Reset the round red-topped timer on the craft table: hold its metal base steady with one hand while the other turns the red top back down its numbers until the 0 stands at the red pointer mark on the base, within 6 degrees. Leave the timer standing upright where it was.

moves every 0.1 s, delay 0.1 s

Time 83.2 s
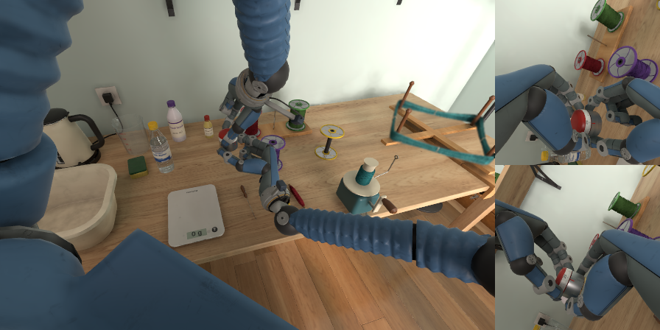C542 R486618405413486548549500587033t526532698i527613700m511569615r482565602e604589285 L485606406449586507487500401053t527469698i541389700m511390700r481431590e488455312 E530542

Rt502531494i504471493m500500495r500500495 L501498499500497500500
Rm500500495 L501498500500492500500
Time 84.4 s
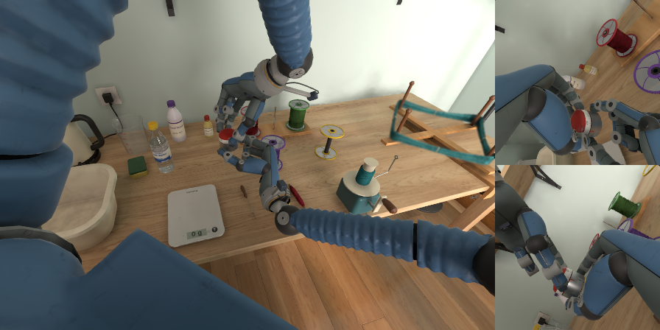C542 R486618405413486548548500588034t526533698i527614700m511572601r481569590e604589285 L484606407455586476548500412053t525469698i541389700m512390700r481431590e489466328 E530542

L498498501499475500500
L497498501500475500500
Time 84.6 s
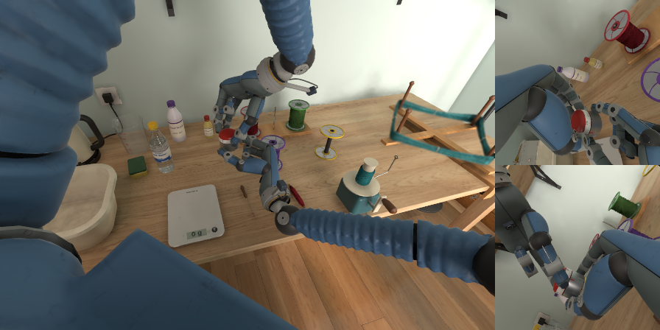C542 R486618405413486548548500588034t526533698i528614700m511572601r481569590e604589285 L484606407459586469560500420053t525469698i541389700m512390700r481431590e488469332 E530542

L497498501500474500500t503487498
L498498501500474500500
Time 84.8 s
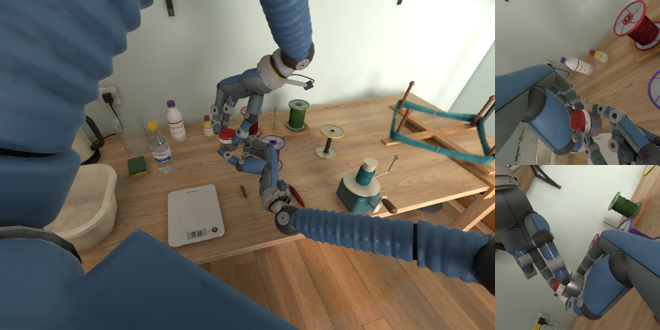C542 R486618405413486548548500588034t526533698i528614700m511572601r481569590e604589285 L484606407464586464571500429053t525469698i541389700m512390700r481431590e489473335 E530542

L498497501500474500500
L497498501500475500500e495530529
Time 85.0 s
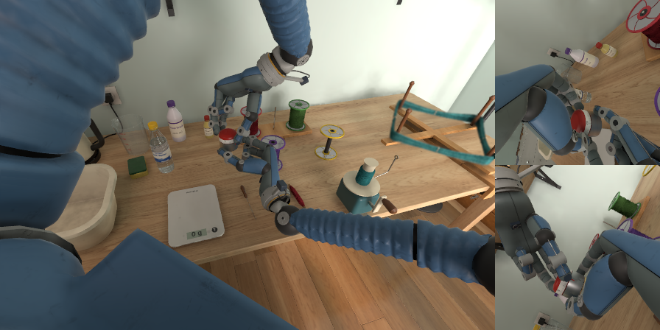C542 R486618405413486548548500588034t526533698i528614700m511572601r481569590e604589285 L484606407469586459581500441053t526469698i541389700m512390700r481431590e488476339 E530542

L497498500500475500500
L497498500499475500500
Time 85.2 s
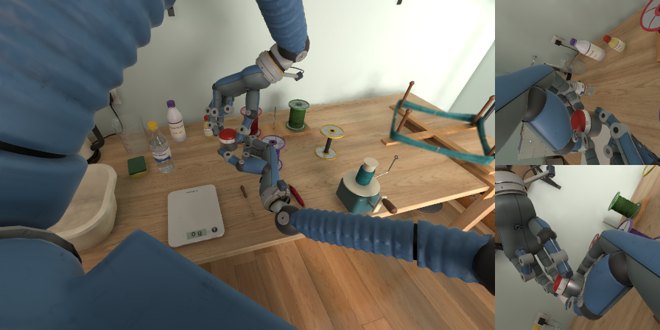C542 R486618405413486548548500588034t526533698i528614700m511572601r481569590e604589285 L484606407475586455588500453053t526469698i541389700m512390700r481431590e487479342 E530542

L497498500499475500500
L497497500500474500500
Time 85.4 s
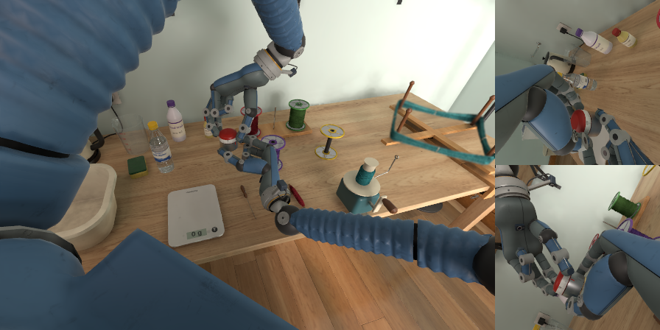C542 R486618405413486548548500588033t526533698i528614700m511572601r481569590e604589285 L484605407482586451594500466053t526469698i541389700m512390700r481431590e486483345 E530542

L497498500500478500500
L497497499500483499500
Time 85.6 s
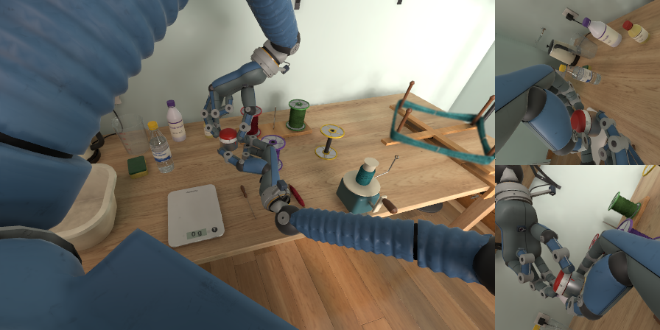C542 R486618405413486548548500588033t526533698i528614700m511572601r481569590e604589285 L483605407489586450598501479053t526469698i541389700m512390700r481431590e485485348 E530542

L498498499500488499500
Rt504529493i504470492 L499497499500490499500
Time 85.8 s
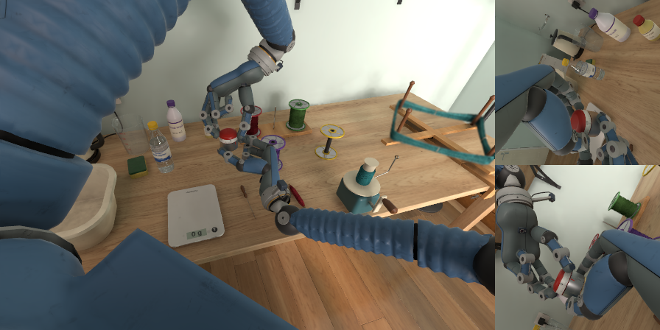C542 R486618405413486548548500588033t526533698i528614700m511572601r481569590e604589285 L483605407493586449599500487053t526469698i541389700m512390700r481431590e484487350 E530542

L499498499500491500500
R501498498500500500500 L500498498500502500500
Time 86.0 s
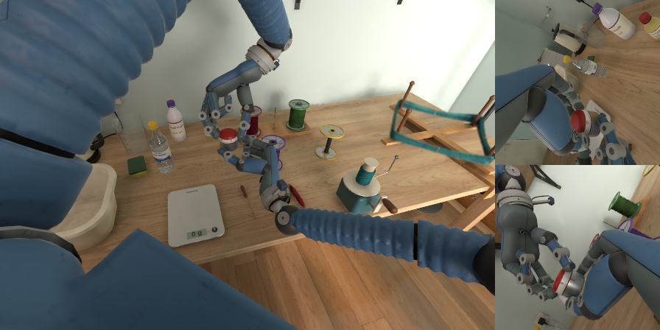C542 R486618405413486548548500588033t527534698i527614700m511572601r481569590e604589285 L483605407496586448600500492053t526469698i541389700m512390700r481431590e483488351 E530542

Lt504487498
hold
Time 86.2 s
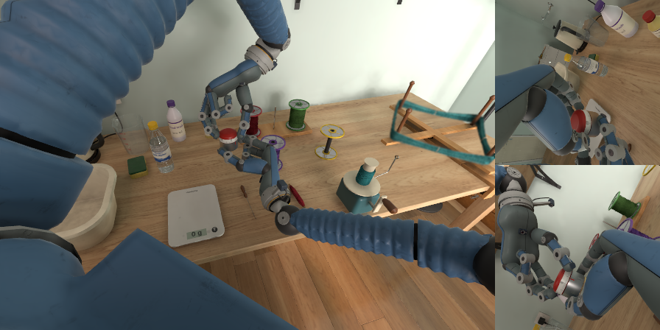C542 R486618405413487548548500588034t526533698i527614700m511572601r481569590e605589285 L483606407495585448599500489053t527469698i541389700m512390700r481431590e484487350 E530542

R501497498
L500498499
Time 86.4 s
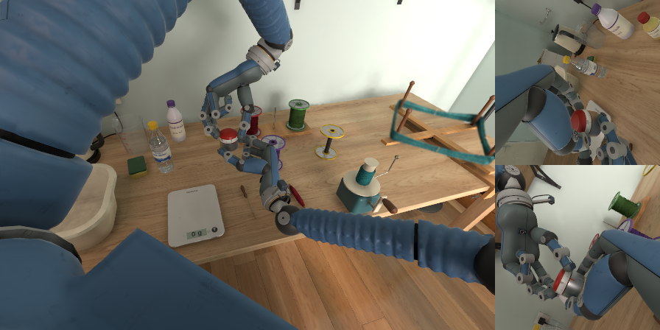C542 R486618405413486548548500588034t526533698i527614700m511572601r481569590e604589285 L483605407494585448599500488053t528469698i541389700m511391700r481431590e484487350 E530542

R500498499 L499498499500499500500
L499498499500494500500
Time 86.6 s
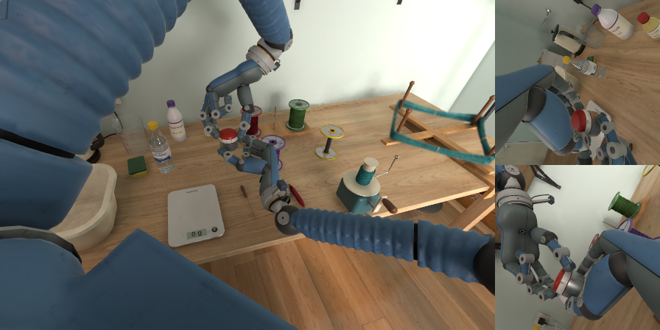C542 R486618405413486548548500588034t526533698i527614700m511572601r481569590e604589285 L483605407494585448599500488053t528469698i541389700m511391700r481431590e484487350 E530542

L498498499501489500500
L497498498501482500500
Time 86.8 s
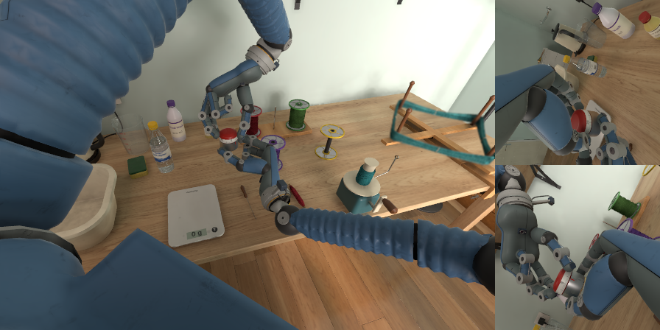C542 R486618405413486548548501588033t526533698i527614700m511572601r481569590e604589285 L483605407496585448600500493053t527469698i541389700m512391700r481431590e483488351 E530542

L496498498500478500500
L496497498500475500500
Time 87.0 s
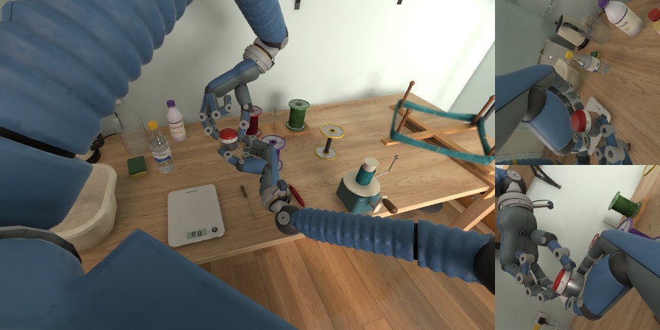C542 R486618405413486548548500588034t526533698i527614700m511572601r481569590e604589285 L483605407502586449600500504053t527469698i541389700m512391700r481431590e481489353 E530542

L496498498500475500500
L497498497500477500500
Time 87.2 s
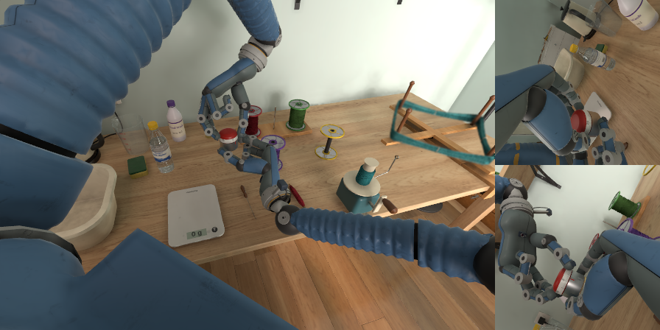C542 R486618405413487548548500588033t526533698i527614700m511572601r481569590e604589285 L483605407509586449598500518053t527469698i541389700m512391700r481431590e479491355 E530542

L497498497500479500500e482518518
L497497497500482499500
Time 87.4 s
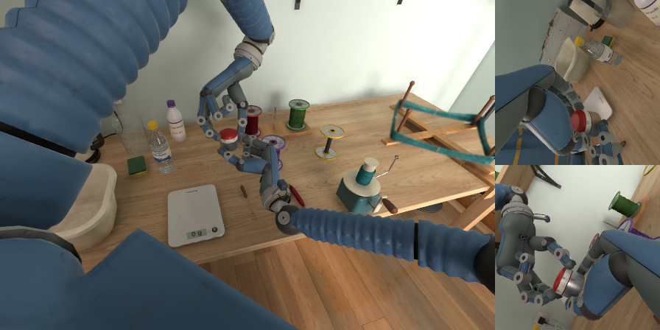C542 R486618405413487548548500588033t526533698i527614700m511572601r481569590e605589285 L483606407515586451596500530053t527469698i541389700m512391700r481431590e477492357 E530542

L497497498500483499500
L498498498500485499500
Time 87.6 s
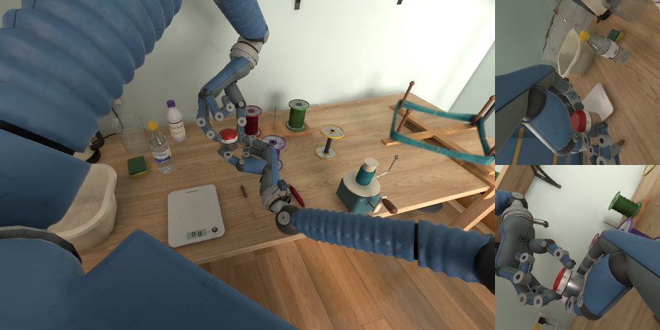C542 R486618405413487547548500588033t526533698i527614700m511572601r481569590e604589285 L482606406520586452592500538053t527469698i541389700m512391700r481431590e474493358 E530542

L498498498500488500500
L500498498500492500500
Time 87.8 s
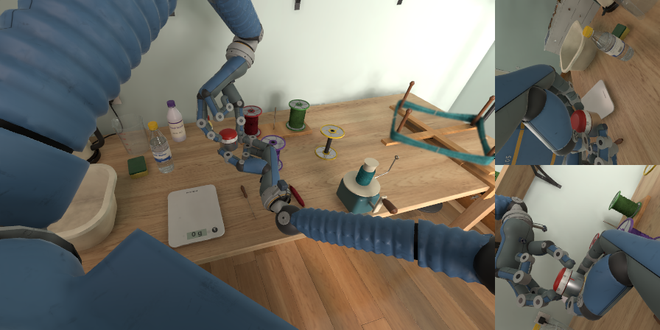C542 R486618405413487547548500588033t526534698i527614700m511572601r481569590e605589285 L482606407523586454589500545054t526469698i541389699m512390700r481431590e472493359 E530542

hold
hold
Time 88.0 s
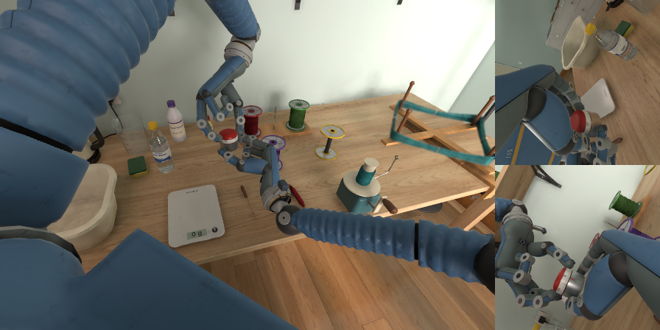C542 R486618405413487547547500588033t526534697i527614700m511572601r481569590e605589285 L482606407524586454588500547054t526469698i541390699m512390700r481431590e471493359 E530542

hold
Lt502491499i500504499m499504499
Lt501498500i500501500m500501500
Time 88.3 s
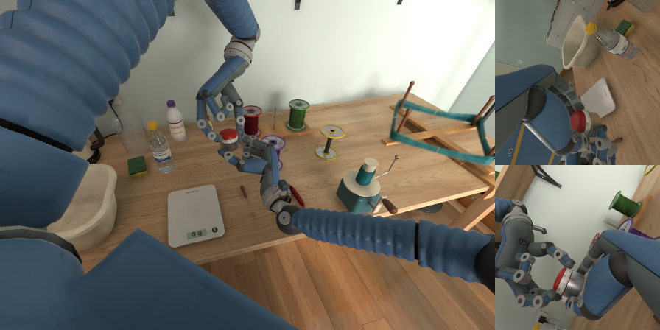C542 R486618405413487547547500588033t526534697i527614700m511572601r481569590e605589285 L482606407524586454588500547054t526469698i541390699m512390700r481431590e471493360 E530542

L500498498t500501500i500499500m500499500
Lt500502500i499497500m500497500
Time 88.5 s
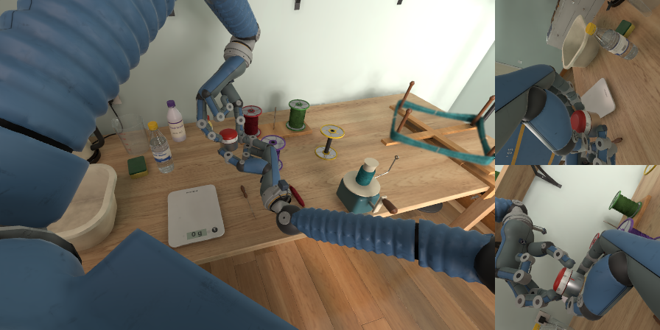C542 R486618405413487547547500588033t526534698i527614700m511572601r481569590e605589285 L482606407524586454588500548055t525470698i542389699m511389700r481431590e471493360 E530542

Lt500503500i500496500m500496500
Lt501504500i500493500m500493500r500501502
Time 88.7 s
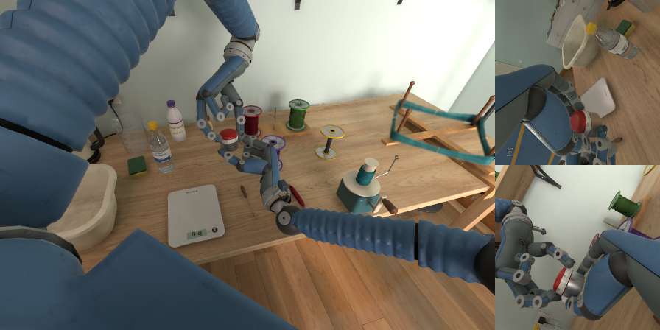C542 R486618405413487548548500588033t526533698i527614700m511572601r481569590e605589285 L482606407525586455588500548058t525472698i541387699m511388700r481431590e471493360 E530542

Lt501506500i500491500m500490500r500502508
Lt501502500i500493500r501504510
